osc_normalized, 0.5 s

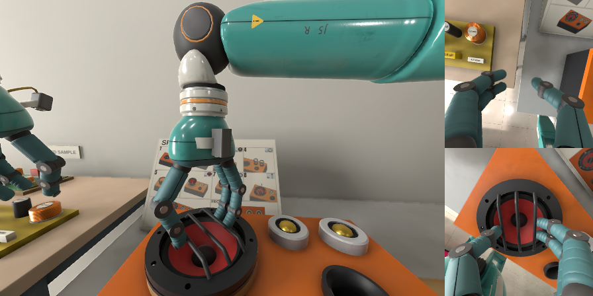R 385 53 157, -4 2 -100, 69 -72 -4, 52, tips 0 -36 145, 12 34 146, -12 34 147. L 389 326 200, 29 6 -95, 8 -100 -4, 40, tips 0 29 146, 12 -28 147, -12 -28 147. Base. Camera 200 9 293, 98 9 -15, 10 -100 0

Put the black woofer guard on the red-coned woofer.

[-0.001, 0.002, 0.024, 0.000, 0.000, 0.000, 0.03, 0.000, -0.093, 0.012, 0.000, 0.077, 0.006, 0.000, 0.077, 0.006, 0.000, 0.000, 0.000, 0.000, 0.000, 0.000, 0.37, 0.000, 0.000, 0.000, 0.000, 0.000, 0.000, 0.000, 0.000, 0.000, 0.000, 0.000, 0.000]
